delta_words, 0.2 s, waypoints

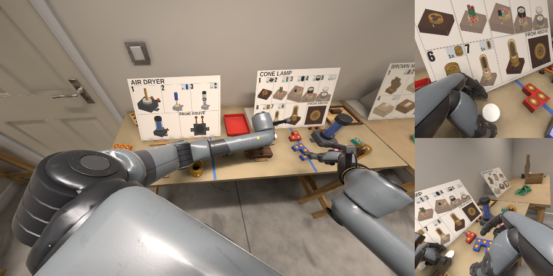R 391 418 269, -27 69 68, 93 0 37, 37, tips 17 9 123, 27 83 125, 6 43 75, -13 40 66. L 340 561 473, 52 85 -11, -6 -10 -99, 33, tips 17 -12 123, 27 -80 125, 6 -44 75, -13 -40 67. Base. Head 28 52. Camera 587, 0 79 62, 100 0 0

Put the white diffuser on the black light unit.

R right 0 open 1t500500500i500501500m500500499r500500500 L right 3 down 3 near 1 tipaway 0 close 1t500500500i500501500m500500500r500500500 B500500500
